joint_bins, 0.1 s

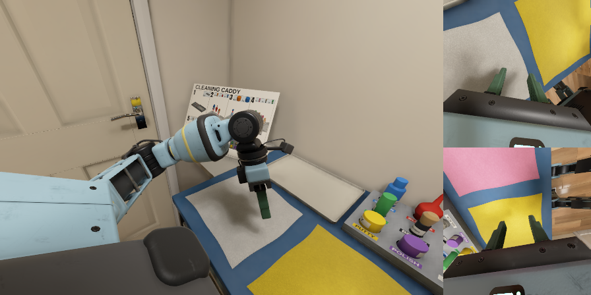R joints 152 23 -101 115 -65 80 -3, 399 -53 122, 1 0 -100, -100 0 -1, 48. L joints 87 60 -38 119 99 -97 15, 444 254 69, 1 -40 -92, -63 -71 30, 45. Torso joints 334. Base. Head 55 30. Camera 189 74 410, 50 71 -50, 82 -57 0

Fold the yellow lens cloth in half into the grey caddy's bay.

128 128 128 128 128 128 128 110 142 123 113 128 129 130 119 104 128 128 128 128 128 128
